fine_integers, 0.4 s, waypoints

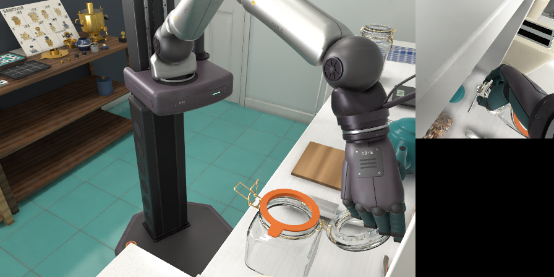R 792 -28 179, 22 49 -85, 58 -76 -29, 19, tips 15 23 124, 15 72 125, 6 44 74, -10 40 66, -21 39 60. Base. Camera 930 -455 543, -70 47 -54, 55 83 0
79242,-2753,17944,-25626,-7542,-4980,1936,1515,2340,12406,1531,7158,12549,635,4393,7381,-982,3987,6632,-2147,3888,5998,0,0,0

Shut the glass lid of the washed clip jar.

77269,-4075,21084,-24018,-10529,-3262,1835,1538,2373,12412,1538,7034,12533,632,4402,7360,-989,3998,6593,-2079,3889,5977,0,-6,1
